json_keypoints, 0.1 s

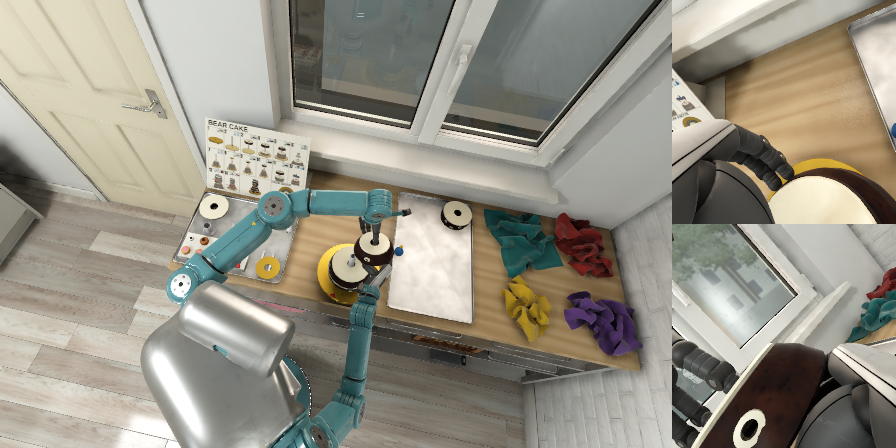R 594 53 225, 38 92 -7, 92 -38 0, 40, tips 15 9 124, 15 85 125, 6 44 72. L 606 83 258, -16 -40 -90, -34 -84 43, 57, tips 15 -11 124, 24 -83 125, 7 -83 125. Base. Camera 127 -197 1263, 36 33 -87, 76 -65 7
{"right": {"points": [548.3, -57.8, 233.7, 566.0, 64.4, 225.0, 621.9, 41.3, 224.7], "thumb": [14.5, 8.7, 123.9], "index": [14.7, 84.7, 125.1], "middle": [6.3, 43.6, 71.8]}, "left": {"points": [624.8, 130.5, 366.6, 593.0, 50.9, 274.3, 618.9, 115.1, 241.7], "thumb": [15.2, -11.2, 124.2], "index": [23.7, -82.7, 125.2], "middle": [6.7, -82.7, 124.9]}, "base": [0.0, 0.0, 0.000]}

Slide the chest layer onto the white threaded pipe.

{"right": {"points": [548.5, -58.2, 234.0, 566.2, 64.0, 225.3, 622.2, 40.8, 225.1], "thumb": [15.4, 9.0, 124.0], "index": [15.2, 84.4, 125.1], "middle": [6.4, 43.7, 71.3]}, "left": {"points": [624.9, 129.8, 366.6, 593.1, 50.2, 274.3, 619.1, 114.5, 241.7], "thumb": [14.6, -11.5, 124.2], "middle": [6.7, -82.4, 124.8]}, "base": [-15.9, 38.0, -0.036]}
